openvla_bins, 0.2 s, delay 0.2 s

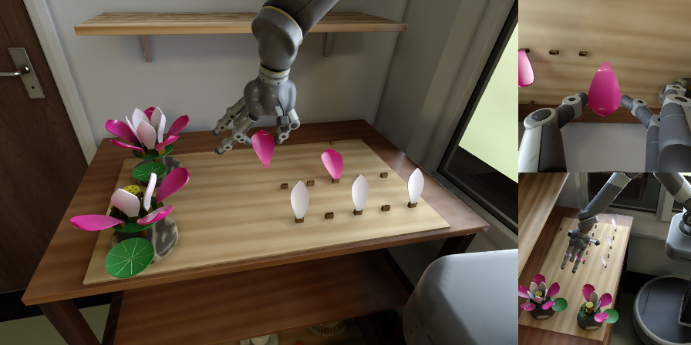R 9 -86 707, -11 61 79, -98 8 -20, 55, tips 0 -41 176, 30 110 169, 0 38 178, -30 111 168. Camera 488, 2 -82 -57

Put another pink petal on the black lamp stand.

93 122 103 128 128 128 67 128 128 128 128 128 128 128 128 128 128 128 128
